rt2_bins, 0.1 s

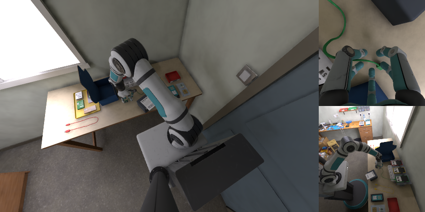R 573 182 886, 0 -10 -99, -10 99 -10, 47, tips 0 -32 147, 29 -10 146, 19 26 147, -19 25 146, -30 -9 147. Base. Camera 0 160 1693, 41 -21 -89, -44 -90 0

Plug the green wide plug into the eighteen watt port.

0 128 128 128 128 128 128 178 128 128 128 128 128 128 128 128 128 128 128 128 128 128 128 128 128 128
